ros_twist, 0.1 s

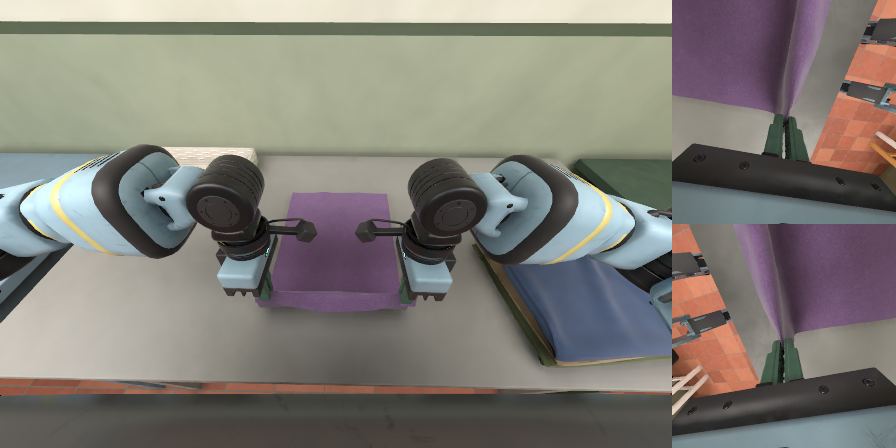R 360 -125 95, -15 0 -99, 99 -3 -15, 4. L 367 127 97, -14 1 -99, -99 4 14, 6. Base. Head 0 50. Camera 200 0 481, 64 0 -77, 0 -100 0

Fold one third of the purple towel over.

right_twist: {linear: {x: 0.106, y: -0.009, z: 0.034}, angular: {x: 0.08, y: 0.32, z: 0.00}}
right_gripper: {position: 0.001}
left_twist: {linear: {x: 0.103, y: -0.007, z: 0.040}, angular: {x: -0.04, y: 0.41, z: 0.00}}
left_gripper: {position: 0.007}
cmd_vel: {linear: {x: 0.000, y: 0.000}, angular: {z: 0.00}}
head: {pan: 0.00, tilt: 0.00}
